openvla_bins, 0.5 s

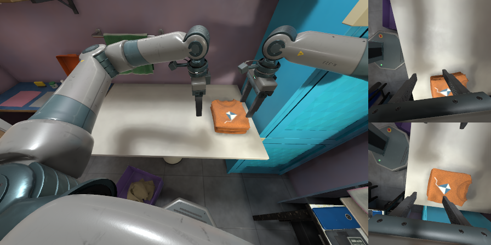R 281 -70 556, 4 60 80, 1 -80 60, 85. L 65 -76 562, 10 60 79, 0 -80 60, 85. Base. Head 18 50. Camera 602, 0 -64 -77

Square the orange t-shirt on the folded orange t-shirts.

118 142 108 127 127 129 177 111 140 109 126 125 131 177 128 128 128 128 128
